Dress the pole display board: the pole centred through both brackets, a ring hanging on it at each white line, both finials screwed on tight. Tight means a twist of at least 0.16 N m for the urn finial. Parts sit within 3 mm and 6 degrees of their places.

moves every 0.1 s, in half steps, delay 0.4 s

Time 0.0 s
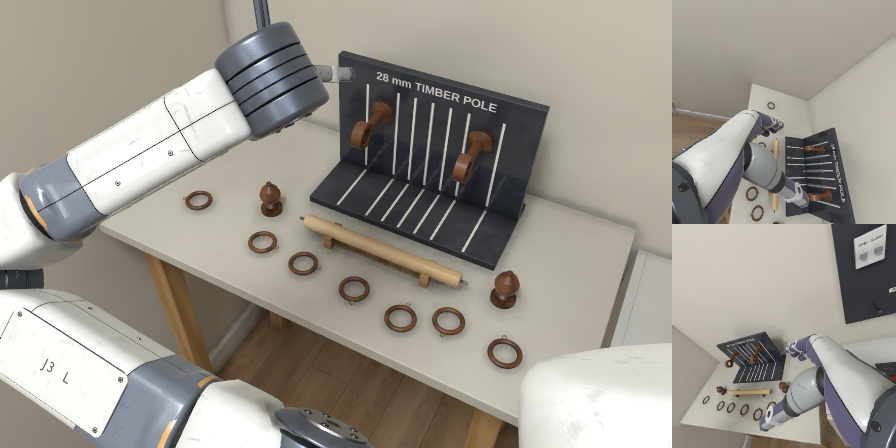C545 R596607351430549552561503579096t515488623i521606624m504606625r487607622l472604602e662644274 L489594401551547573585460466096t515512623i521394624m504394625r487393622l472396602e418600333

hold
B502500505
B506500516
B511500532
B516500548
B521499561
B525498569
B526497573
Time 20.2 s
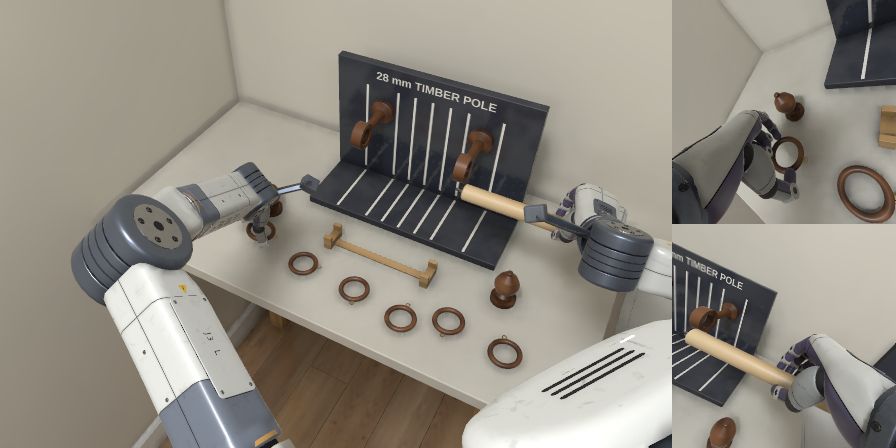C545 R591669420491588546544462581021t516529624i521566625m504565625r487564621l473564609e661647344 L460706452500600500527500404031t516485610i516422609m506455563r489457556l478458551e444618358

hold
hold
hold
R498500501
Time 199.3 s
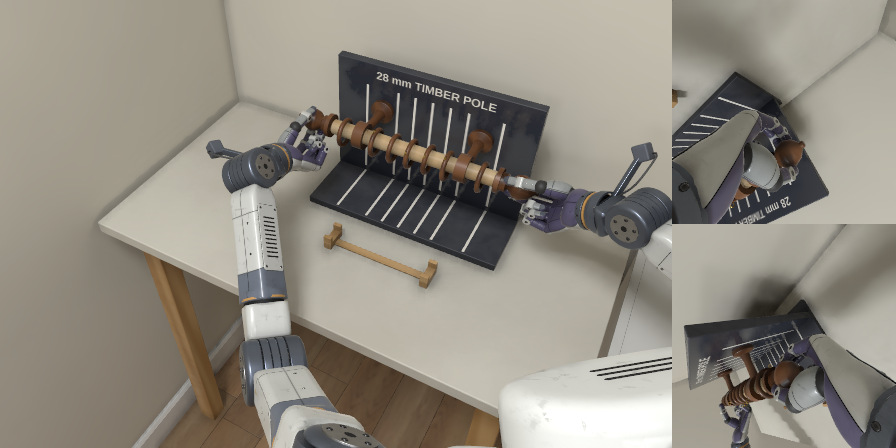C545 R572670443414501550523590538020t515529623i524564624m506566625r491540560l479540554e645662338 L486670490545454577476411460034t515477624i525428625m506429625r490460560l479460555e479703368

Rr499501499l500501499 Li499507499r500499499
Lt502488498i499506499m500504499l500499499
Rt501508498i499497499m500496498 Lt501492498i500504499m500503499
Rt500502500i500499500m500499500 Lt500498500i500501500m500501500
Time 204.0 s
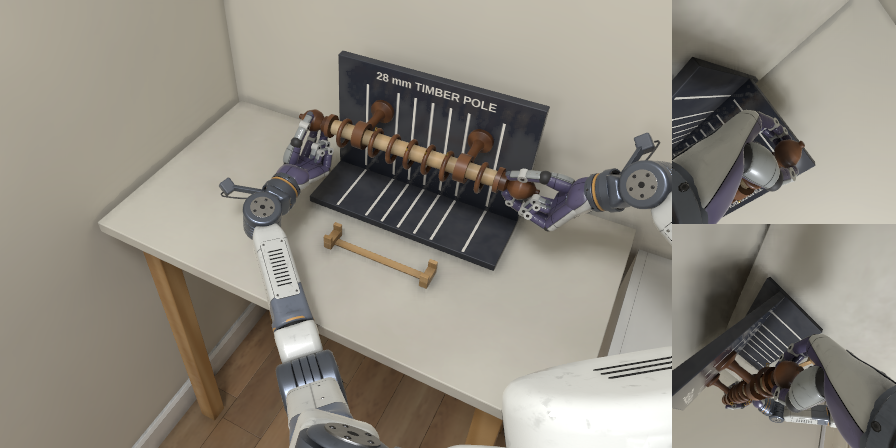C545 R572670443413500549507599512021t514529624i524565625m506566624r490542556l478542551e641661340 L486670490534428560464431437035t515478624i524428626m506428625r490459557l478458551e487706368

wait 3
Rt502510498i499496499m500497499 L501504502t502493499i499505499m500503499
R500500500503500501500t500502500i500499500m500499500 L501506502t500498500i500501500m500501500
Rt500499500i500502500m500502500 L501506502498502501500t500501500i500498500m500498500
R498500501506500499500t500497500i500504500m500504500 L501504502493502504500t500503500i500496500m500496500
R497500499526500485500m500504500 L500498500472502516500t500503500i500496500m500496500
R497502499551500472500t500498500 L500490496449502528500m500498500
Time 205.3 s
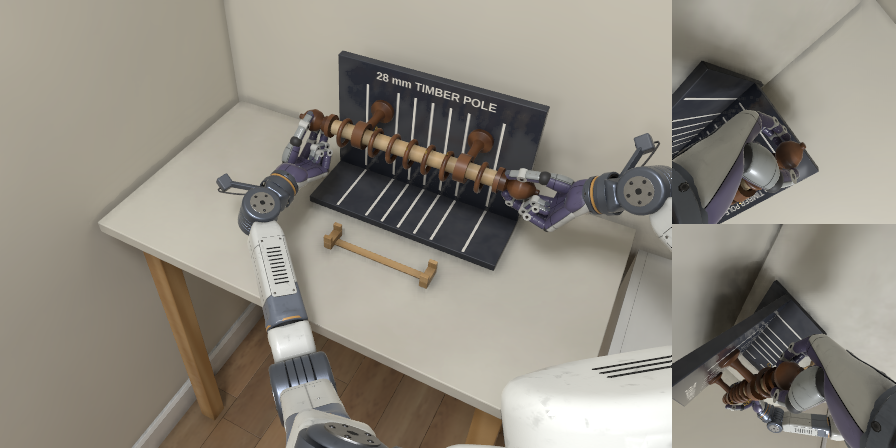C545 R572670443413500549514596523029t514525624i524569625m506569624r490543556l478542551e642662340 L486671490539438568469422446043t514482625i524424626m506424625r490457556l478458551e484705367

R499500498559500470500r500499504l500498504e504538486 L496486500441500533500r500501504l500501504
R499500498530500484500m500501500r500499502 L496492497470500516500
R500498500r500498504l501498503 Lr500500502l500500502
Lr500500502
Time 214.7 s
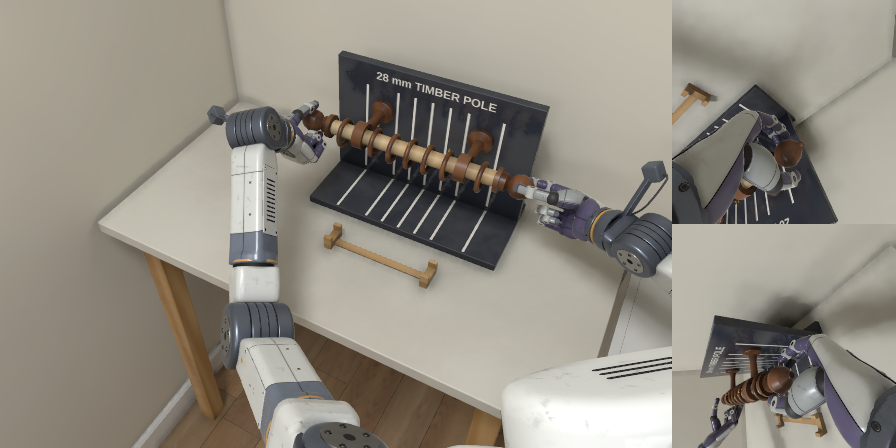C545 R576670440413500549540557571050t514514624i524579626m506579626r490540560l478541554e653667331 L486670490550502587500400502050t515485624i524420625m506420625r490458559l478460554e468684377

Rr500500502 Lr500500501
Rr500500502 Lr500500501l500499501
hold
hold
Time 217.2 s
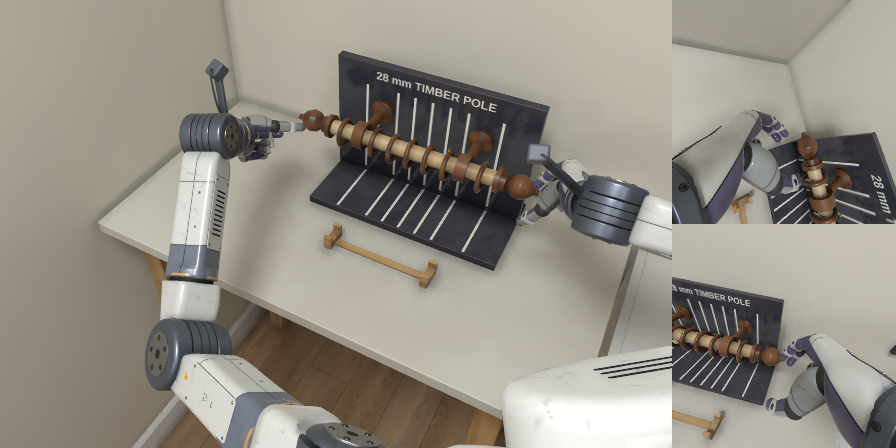C545 R573660421470587539555482582060t515509624i523584626m506585626r490540566l478539559e646624336 L474663475581537546559452435059t515490624i523416625m506416625r490460566l478461559e446679366

R484492488500496470500 L495484496522534556500
R493496495501498486500 L497486495522534556500
L497486495522534556500
L497486495521534555500
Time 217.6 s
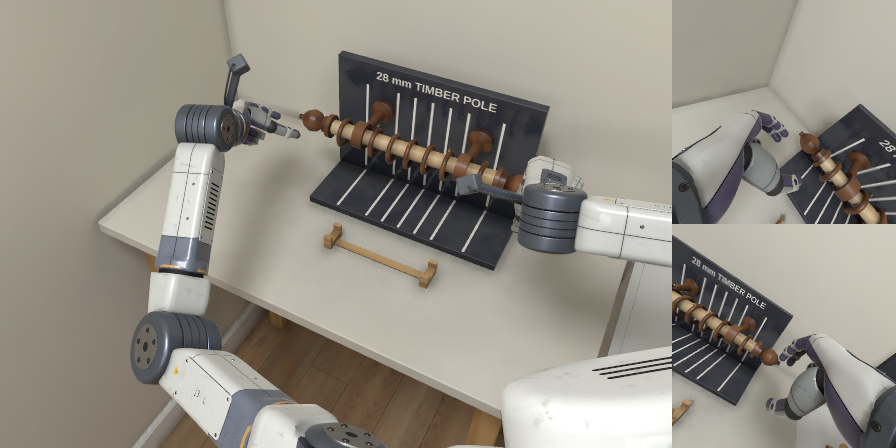C545 R568656416510592539536460584060t515509624i523584626m506585626r490540566l478539559e628610338 L472661473571562535551490415059t515490624i523416625m506416625r490460566l478461559e442674365

L497486495521534555500
L499488494522532556500
L499490494522532556500
L499490494521530555500
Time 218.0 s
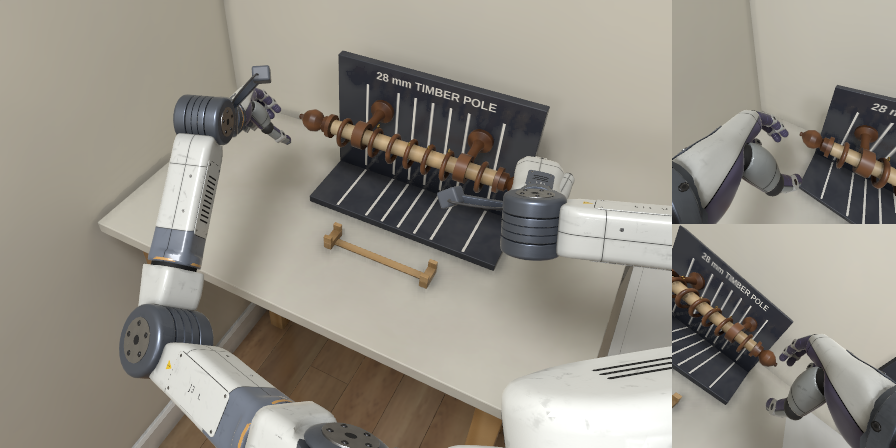C545 R567656415515591540533458584060t515509624i523584626m506585626r490540566l478539559e625608338 L471659472553578531531516406059t515490624i523416625m506416625r490460566l478461559e440671365

L499492494517528548500
L500494496510518531500
L499498498504508511500
hold
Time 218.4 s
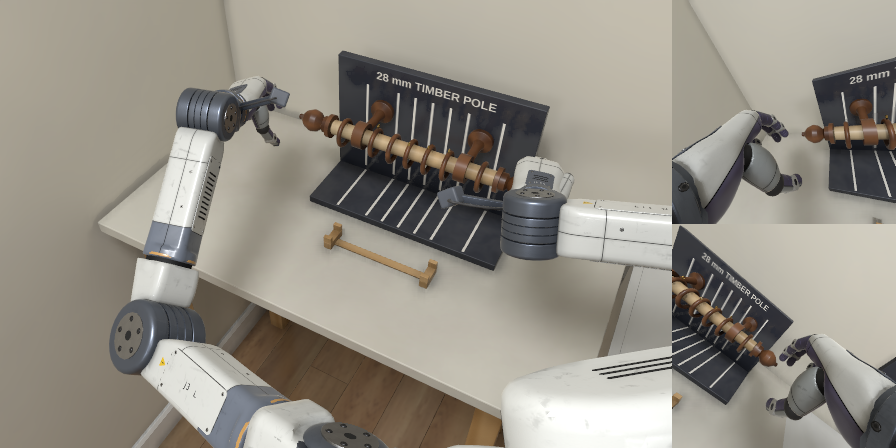C545 R567656415515591540533458584060t515509624i523584626m506585626r490540566l478539559e625608338 L470657471525590536496538408059t515490624i523416625m506416625r490460566l478461559e438667364

hold
hold
hold
hold
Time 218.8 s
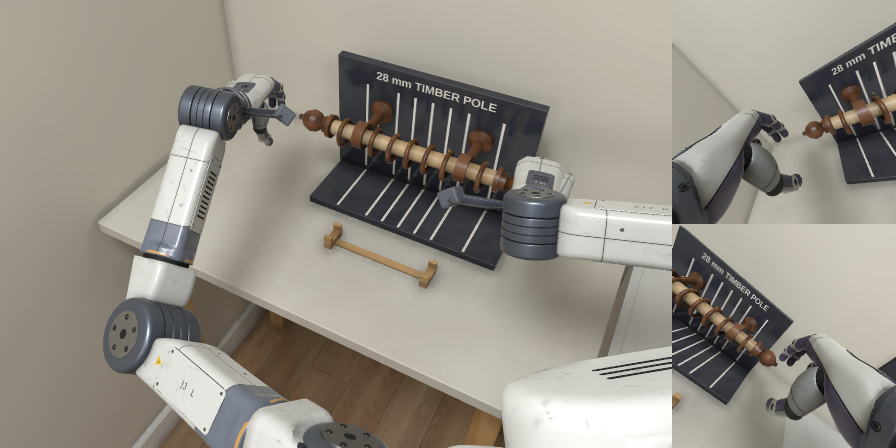C545 R567656415515591540533458584060t515509624i523584626m506585626r490540566l478539559e625608338 L469656471516591539483541411059t515490624i523416625m506416625r490460566l478461559e437666364

R497500499
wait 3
L500498500504504507500
L501498497505508513500
L501498497504506511500
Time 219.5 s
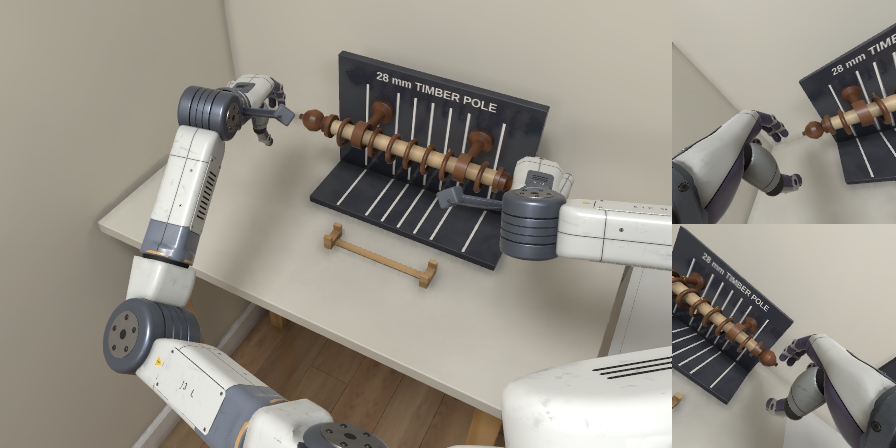C545 R566656415515591540533458584060t515509624i523584626m506585626r490540566l478539559e625608339 L469656471516591539483541411059t515490624i523416625m506416625r490460566l478461559e437666364

hold
L498500501501500502500
hold
hold
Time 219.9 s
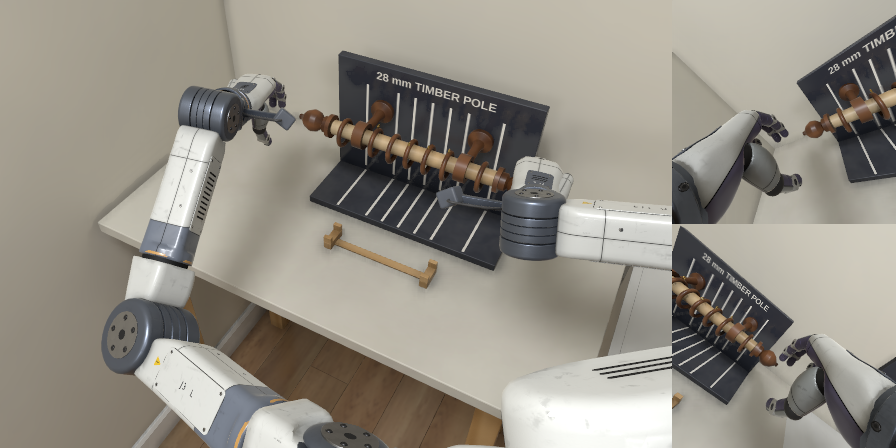C545 R566656415515591540533458584060t515509624i523584626m506585626r490540566l478539559e625608339 L469656471513591540478542412059t515490624i523416625m506416625r490460566l478461559e437666363

hold
hold
hold
hold
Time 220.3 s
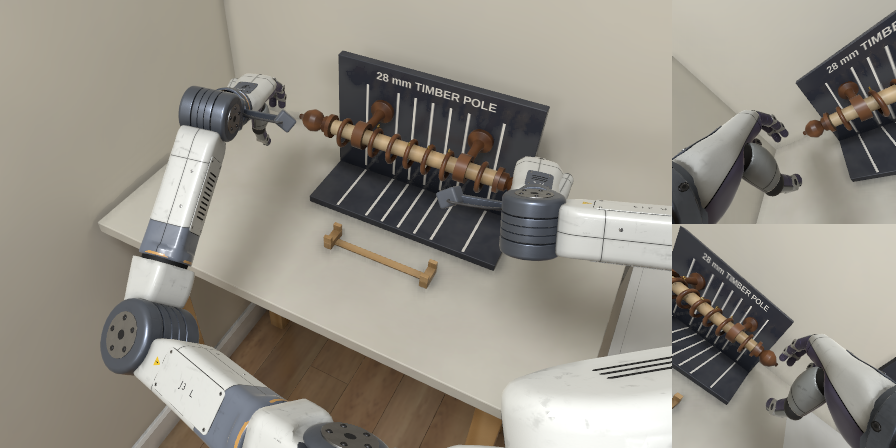C545 R566656415515591540533458584060t515509624i523584626m506585626r490540566l478539559e625608339 L469656471511591541477542412059t515490624i523416625m506416625r490460566l478461559e436665363

hold
hold
hold
hold
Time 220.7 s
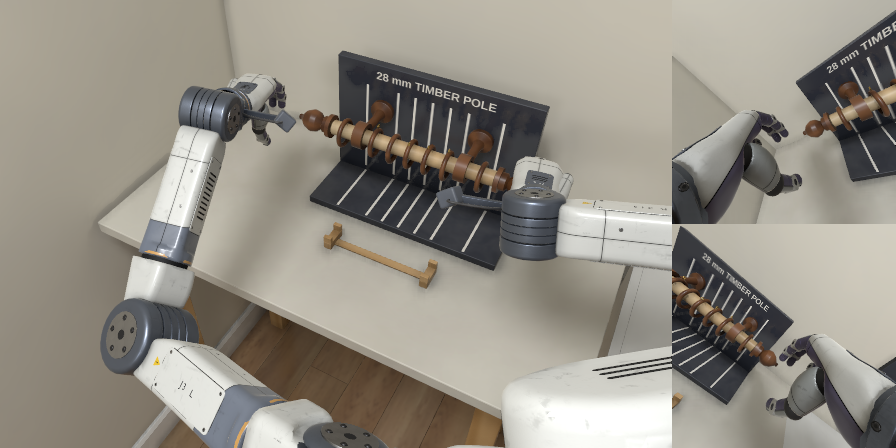C545 R566656415515591540533458584060t515509624i523584626m506585626r490540566l478539559e625608339 L469656471511591541477542412059t515490624i523416625m506416625r490460566l478461559e436665363

done
